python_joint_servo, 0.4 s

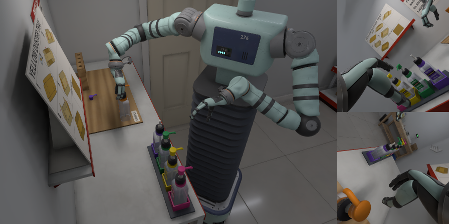R joints -16 66 16 119 102 -72 -24, 352 -415 214, 22 -16 -96, 62 78 1, 30, tips 13 18 105, 18 60 105, 3 61 106. L joints 31 30 -67 137 8 -86 82, 335 -25 227, 48 -27 -84, -69 47 -55, 81, tips 13 10 103, 18 -86 105, 3 -89 105. Torso joints 401. Base. Camera 1042 192 879, -68 -34 -65, -46 89 1
right.servo_j([-0.276, 1.150, 0.283, 2.071, 1.772, -1.253, -0.411])
right.gripper.move(0.030)
right.move_thumb(0.013, 0.018, 0.105)
right.move_index(0.018, 0.060, 0.105)
right.move_middle(0.003, 0.061, 0.106)
left.servo_j([0.544, 0.532, -1.161, 2.386, 0.145, -1.509, 1.429])
left.gripper.move(0.081)
left.move_thumb(0.013, 0.010, 0.103)
left.move_index(0.018, -0.086, 0.105)
left.move_middle(0.003, -0.089, 0.105)
torso.move(0.401)
base.move(0.000, 0.000, 0.000)

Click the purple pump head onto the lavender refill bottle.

right.servo_j([-0.426, 1.040, 0.468, 1.868, 1.895, -1.290, -0.780])
left.servo_j([0.544, 0.532, -1.161, 2.386, 0.144, -1.509, 1.429])
left.move_index(0.018, -0.089, 0.104)
left.move_middle(0.003, -0.090, 0.105)
